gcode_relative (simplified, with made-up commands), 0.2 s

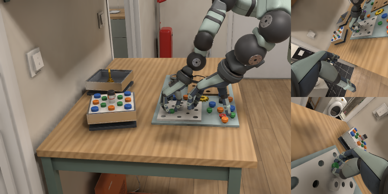R 549 51 33, 0 -1 -100, 96 27 0, 14, tips 13 25 104, 21 51 105, 5 52 105, -9 36 46. L 415 340 182, 1 0 -100, -90 44 -1, 81, tips 13 10 103, 18 -89 104, 3 -89 105, -11 -90 102. Base. Camera 439 1123 563, 17 -90 -40, -98 -16 -5

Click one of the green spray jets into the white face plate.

T1 G91 G1 X-0.1 Y0.3 Z-0.6 A0.0 B0.0 C0.0 S0.5
T1 M100 (thumb) -1.3 -9.9 2.9
T1 M100 (index) 1.0 7.3 2.2
T1 M100 (middle) 0.0 4.2 1.0
